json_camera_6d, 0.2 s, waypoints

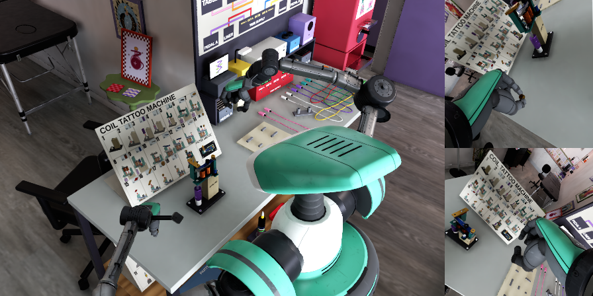R 41 -124 1309, 1 77 64, -85 -33 41, 7, tips 17 31 106, 18 63 108, 7 44 74, -10 40 66, -22 39 60. L -202 247 1210, 0 73 68, 0 68 -73, 3, tips 15 -34 124, 16 -58 125, 7 -45 63, -10 -43 56, -22 -42 51. Base. Camera 1950, 0 -76 -65
{"right": {"position": [0.041, -0.124, 1.309], "rotation": [-0.525, 0.551, -0.649, -0.851, -0.333, 0.406], "gripper": 0.007, "thumb": [0.017, 0.031, 0.106], "index": [0.018, 0.063, 0.108], "middle": [0.007, 0.044, 0.074], "ring": [-0.010, 0.040, 0.066], "little": [-0.022, 0.039, 0.060]}, "left": {"position": [-0.202, 0.247, 1.210], "rotation": [1.000, -0.003, 0.000, 0.002, 0.679, -0.734], "gripper": 0.003, "thumb": [0.015, -0.034, 0.124], "index": [0.016, -0.058, 0.125], "middle": [0.007, -0.045, 0.063], "ring": [-0.010, -0.043, 0.056], "little": [-0.022, -0.042, 0.051]}, "base": [0.000, 0.000, 0.000]}

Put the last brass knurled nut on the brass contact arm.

{"right": {"position": [0.041, -0.124, 1.309], "rotation": [-0.525, 0.550, -0.649, -0.851, -0.333, 0.406], "gripper": 0.007, "thumb": [0.017, 0.031, 0.107], "index": [0.018, 0.063, 0.108], "middle": [0.007, 0.044, 0.074], "ring": [-0.010, 0.041, 0.065], "little": [-0.022, 0.039, 0.060]}, "left": {"position": [-0.188, 0.198, 1.199], "rotation": [0.997, 0.048, -0.061, -0.077, 0.678, -0.731], "gripper": 0.000, "thumb": [0.016, -0.041, 0.122], "index": [0.017, -0.051, 0.123], "middle": [0.007, -0.045, 0.062], "ring": [-0.010, -0.044, 0.055], "little": [-0.021, -0.041, 0.052]}, "base": [0.000, 0.000, 0.000]}
